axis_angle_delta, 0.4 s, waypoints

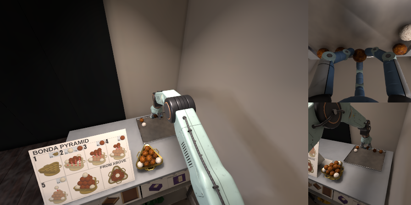R 703 -179 59, 30 -7 -95, 67 73 15, 29, tips 0 -23 146, 20 11 146, -20 11 146. Base. Camera 50 170 739, 72 -37 -59, -46 -89 0

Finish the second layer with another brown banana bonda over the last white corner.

position: -13.1 4.3 3.8; rotation: 0.25 0.97 -0.08 6.7; gripper: 1.4; thumb: 0.0 0.4 -0.1; index: -0.6 -0.3 -0.2; middle: 0.5 -0.3 -0.2
base: 0.0 0.0 0.0
